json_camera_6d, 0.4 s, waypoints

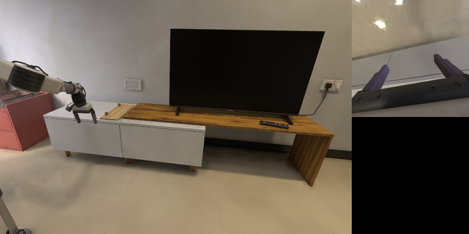R -581 29 1123, 5 87 49, -99 -3 17, 110. Base. Camera 905, 3 -93 -38
{"arm": {"position": [-0.581, 0.029, 1.123], "rotation": [-0.160, 0.495, -0.854, -0.986, -0.033, 0.166], "gripper": 0.110}, "base": [0.000, 0.000, 0.000]}

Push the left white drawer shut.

{"done": true}
